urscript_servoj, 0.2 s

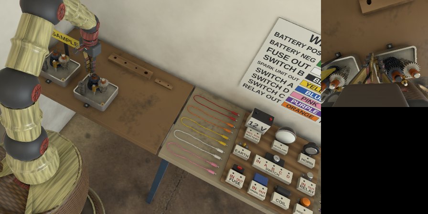R joints -17 11 35 92 0 41 25, 550 162 82, 0 0 -100, -14 -99 0, 6. Torso joints 172. Base. Camera -192 -467 1169, 56 18 -81, 50 -85 16
servoj([-0.3005, 0.1995, 0.6151, 1.6061, 0.0025, 0.7150, 0.4354])
rq_move(243)
set_torso([0.172])
set_base([0.000, 0.000, 0.0000])

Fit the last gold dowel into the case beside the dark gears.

servoj([-0.3002, 0.1997, 0.6173, 1.6077, 0.0019, 0.7111, 0.4360])
rq_move(255)
set_base([0.000, 0.000, 0.0001])
